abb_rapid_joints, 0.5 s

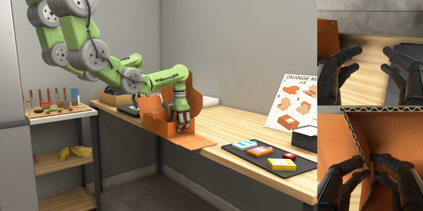R joints -13 14 32 50 142 115 67, 566 -82 853, 4 1 -100, 3 100 1, 0, tips 18 -7 146, 18 6 141, -18 6 144, -18 -6 145. L joints 13 12 38 53 63 -134 -49, 556 255 906, 0 -22 -97, -1 97 -22, 36, tips 19 30 147, 18 -22 147, -18 -29 147, -18 29 147. Torso joints 775. Base. Camera -162 -1004 1211, 54 82 -21, 83 -55 -1
T_ROB_R: MoveAbsJ [-13.4,13.7,32.2,50.2,141.7,115.1,66.8], vmax, fine, tool0;
T_ROB_R: g_MoveTo 0.0;
T_ROB_R: Set_thumb [17.9,-6.8,146.0];
T_ROB_R: Set_index [18.4,5.7,140.8];
T_ROB_R: Set_middle [-18.4,6.2,144.5];
T_ROB_R: Set_ring [-18.4,-6.4,145.0];
T_ROB_L: MoveAbsJ [13.2,12.2,37.6,53.2,62.9,-134.4,-49.3], vmax, fine, tool0;
T_ROB_L: g_MoveTo 35.9;
T_ROB_L: Set_thumb [18.6,29.9,146.7];
T_ROB_L: Set_index [18.4,-22.0,146.6];
T_ROB_L: Set_middle [-18.4,-29.2,146.9];
T_ROB_L: Set_ring [-18.4,29.5,146.6];
Set_torso [775.2];
Set_base [0.0,0.0,0.0];

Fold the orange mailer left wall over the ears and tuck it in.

T_ROB_R: MoveAbsJ [-13.2,15.7,29.1,47.7,143.6,112.6,67.6], vmax, fine, tool0;
T_ROB_R: Set_thumb [18.0,19.5,129.4];
T_ROB_R: Set_index [18.4,-18.8,126.8];
T_ROB_R: Set_middle [-18.4,-29.5,120.1];
T_ROB_R: Set_ring [-18.4,31.2,120.0];
T_ROB_L: MoveAbsJ [7.2,12.1,44.5,49.5,69.8,-139.5,-42.0], vmax, fine, tool0;
T_ROB_L: g_MoveTo 42.5;
T_ROB_L: Set_thumb [18.6,28.9,146.7];
T_ROB_L: Set_index [18.4,-28.2,145.8];
T_ROB_L: Set_middle [-18.4,-30.1,145.9];
T_ROB_L: Set_ring [-18.4,29.0,146.8];
Set_torso [773.9];
Set_base [0.0,-0.1,0.0];
